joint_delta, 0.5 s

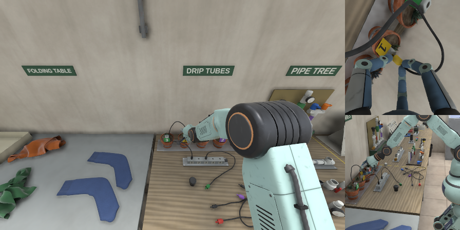R joints -10 33 101 -1 -12 -1, 675 120 984, 76 14 -63, 62 12 77, 18, tips 0 -33 147, 6 4 145, -10 5 146. Torso joints 282. Base. Camera 60 210 1550, 82 0 -57, 0 -100 0

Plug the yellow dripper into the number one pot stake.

R499524340512830479502t500500500i477494484m507497497 B500500500
